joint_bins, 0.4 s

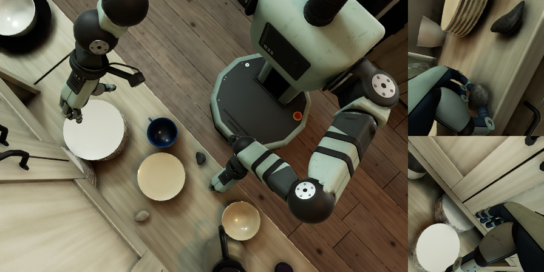R joints 152 25 53 85 66 -25 -32, 545 -182 391, 0 0 -100, 100 0 0, 81, tips 13 -10 103, 18 89 104, 3 90 105, -11 90 102. L joints 108 16 44 121 60 41 -3, 452 149 -2, 4 27 -96, -98 17 1, 16, tips 14 -19 90, 14 -59 91, 5 -37 55, -9 -34 50. Torso joints 694. Camera 475 94 1048, -8 -10 -99, -73 68 -1

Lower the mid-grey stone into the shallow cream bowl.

128 128 128 129 128 128 128 255 128 128 128 128 128 128 128 128 128 128 128 128 137 129 131 134 133 122 132 39 128 128 128 128 128 128 128 128 128 128 128 128 128
